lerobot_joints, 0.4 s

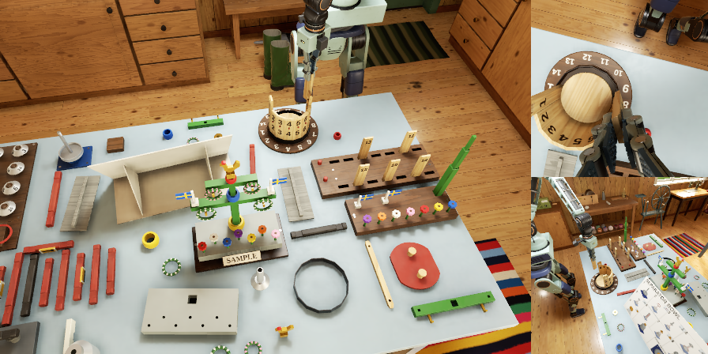R joints -11 30 -52 121 35 45 88, 365 -216 214, -1 1 -100, -47 88 1, 9. Torso joints 435. Base. Camera 1403 -585 1108, -57 12 -81, 20 98 0
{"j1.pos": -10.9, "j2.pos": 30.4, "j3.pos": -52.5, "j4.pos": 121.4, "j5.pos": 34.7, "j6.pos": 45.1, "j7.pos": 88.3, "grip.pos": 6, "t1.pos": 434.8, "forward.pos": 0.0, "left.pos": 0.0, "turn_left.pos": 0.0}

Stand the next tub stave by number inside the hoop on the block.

{"j1.pos": -3.1, "j2.pos": 37.9, "j3.pos": -43.7, "j4.pos": 122.0, "j5.pos": 44.8, "j6.pos": 37.6, "j7.pos": 82.4, "grip.pos": 0, "t1.pos": 434.9, "forward.pos": -0.2, "left.pos": 0.0, "turn_left.pos": 0.0}
